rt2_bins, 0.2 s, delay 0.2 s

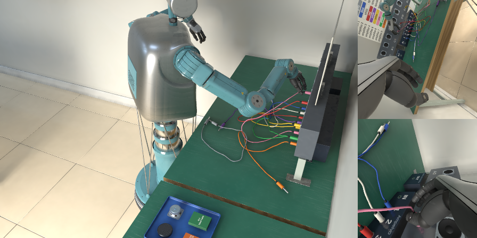R 658 -226 162, 38 -37 -85, 69 72 0, 26, tips 15 25 124, 21 67 125, 4 66 125. L 369 440 203, 31 14 -94, -40 92 0, 24, tips 15 -27 124, 21 -66 125, 4 -66 125. Base. Camera -343 -1375 1114, 23 75 -62, 95 -32 -4

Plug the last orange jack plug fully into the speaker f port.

0 123 134 142 128 128 128 189 128 128 128 128 128 128 128 128 128 128 128 128 128 128 128 190 128 128 128 128 128 128 128 128 128 128 128 128
